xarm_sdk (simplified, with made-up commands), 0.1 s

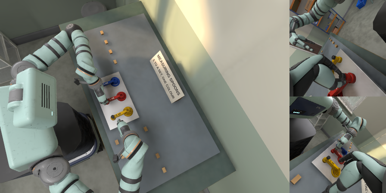R 471 -186 149, 0 0 -100, 1 100 0, 61, tips 13 -11 103, 13 89 104, 5 36 62. L 446 4 75, 19 -1 -98, 0 100 -1, 6, tips 13 -26 104, 13 -51 105, 6 -38 53. Base. Camera 478 -265 898, 19 24 -95, 90 -42 8
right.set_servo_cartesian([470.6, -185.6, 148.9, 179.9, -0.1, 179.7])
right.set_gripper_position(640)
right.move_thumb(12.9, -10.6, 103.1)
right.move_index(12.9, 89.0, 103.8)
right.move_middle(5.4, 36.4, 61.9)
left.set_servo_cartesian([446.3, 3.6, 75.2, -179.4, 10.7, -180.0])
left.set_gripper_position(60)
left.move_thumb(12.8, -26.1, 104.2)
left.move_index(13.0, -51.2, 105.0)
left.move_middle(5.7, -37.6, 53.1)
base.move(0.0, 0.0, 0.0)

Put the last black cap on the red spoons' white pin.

right.set_servo_cartesian([470.6, -185.6, 148.9, 180.0, -0.1, 179.7])
right.set_gripper_position(641)
right.move_thumb(13.0, -10.8, 102.8)
right.move_index(12.9, 89.3, 103.9)
right.move_middle(5.4, 36.4, 62.0)
left.set_servo_cartesian([445.5, 3.9, 74.0, -179.4, 10.7, -180.0])
left.set_gripper_position(0)
left.move_thumb(13.8, -37.0, 101.2)
left.move_index(14.9, -40.7, 102.3)
left.move_middle(5.6, -37.6, 53.0)
base.move(0.0, -0.1, 0.0)
